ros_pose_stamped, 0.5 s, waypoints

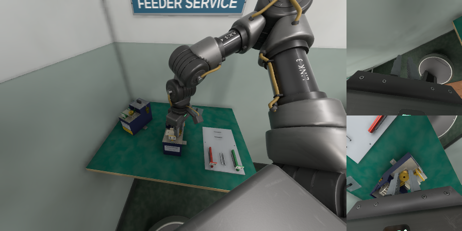R 412 -206 139, 1 -1 -100, -47 88 -1, 24. L 300 250 322, 0 52 -85, 21 -83 -51, 16. Base. Head -26 42. Camera 125 -37 526, 67 -33 -66, -44 -90 0
right_pose: {position: {x: 0.4116, y: -0.2062, z: 0.1387}, orientation: {x: -0.243, y: 0.970, z: -0.003, w: 0.002}}
right_gripper: {position: 0.0237}
left_pose: {position: {x: 0.2997, y: 0.2501, z: 0.3220}, orientation: {x: -0.957, y: -0.101, z: -0.029, w: 0.270}}
left_gripper: {position: 0.0160}
base: {forward: 0.0000, left: 0.0000, turn_left: 0.000}
head: {pan: -0.460, tilt: 0.726}

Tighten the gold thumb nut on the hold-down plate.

right_pose: {position: {x: 0.4110, y: -0.2059, z: 0.1396}, orientation: {x: -0.243, y: 0.970, z: -0.003, w: 0.002}}
right_gripper: {position: 0.0386}
left_pose: {position: {x: 0.2992, y: 0.2503, z: 0.3216}, orientation: {x: -0.957, y: -0.101, z: -0.029, w: 0.270}}
base: {forward: 0.0002, left: 0.0000, turn_left: 0.000}
head: {pan: -0.457, tilt: 0.726}
